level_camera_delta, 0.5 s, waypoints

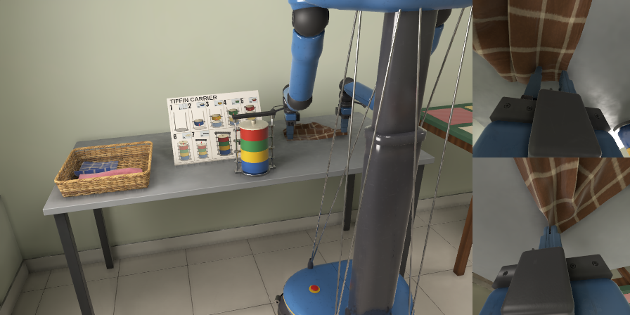R 508 677 1764, 0 100 1, 4 -1 100, 2. L 241 697 1767, 0 100 1, -3 1 -100, 37. Base. Camera 715, -2 42 91, 100 4 0

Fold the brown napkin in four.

R500500500500500500498 L500508500500500500500
